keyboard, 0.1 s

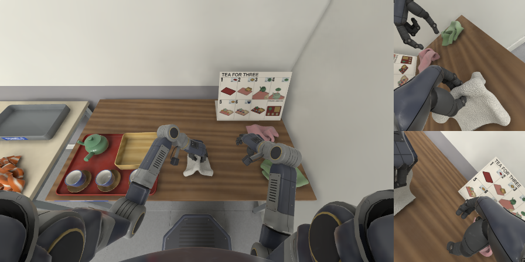R 214 608 325, -3 99 10, -30 -11 95, 59, tips 15 10 124, 24 84 125, 7 84 125, -10 41 66, -21 39 59. L 3 677 310, 0 100 0, -100 0 0, 5, tips 17 -40 122, 24 -61 125, 6 -60 124, -10 -43 56, -22 -42 51. Base. Head 0 54. Camera 765, 0 81 58, 100 0 0

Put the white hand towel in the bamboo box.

L> r8 w2 x5
